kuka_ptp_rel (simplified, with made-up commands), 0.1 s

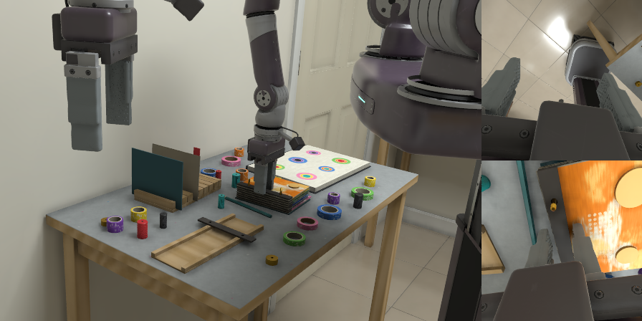R joints 29 62 27 105 0 -14 -1, 295 -318 50, 0 0 -100, -47 -88 0, 27. L joints 20 37 -5 101 0 47 -20, 466 339 361, 0 0 -100, 0 -100 0, 94. Torso joints 879. Base. Camera 284 873 515, 6 -95 -32, -99 -8 6

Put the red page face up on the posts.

R: PTP_REL {A1 -0.15, A2 -1.31, A3 -0.28, A4 0.81, A5 0.02, A6 0.78, A7 0.13}
R: GRIP(32.0)
